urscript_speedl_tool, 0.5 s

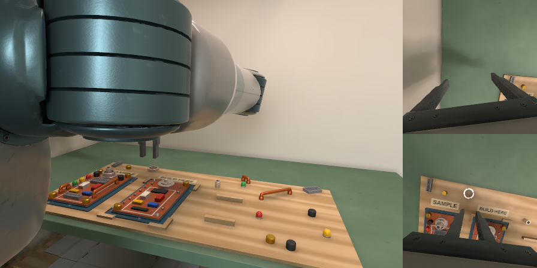R -164 241 832, 0 100 -1, 97 -1 -25, 34. L -475 216 1013, 0 100 0, 100 0 -5, 128. Base. Camera 328, 1 20 98, 100 -3 0

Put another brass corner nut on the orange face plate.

speedl(in_tool([0.092, -0.145, 0.031, -0.01, 0.01, -1.77]), a=5) # right
rq_move(187) # right
speedl(in_tool([0.000, -0.002, 0.000, 0.00, 0.00, 0.00]), a=5) # left
rq_move(0) # left
set_base([0.000, 0.000, 0.000])
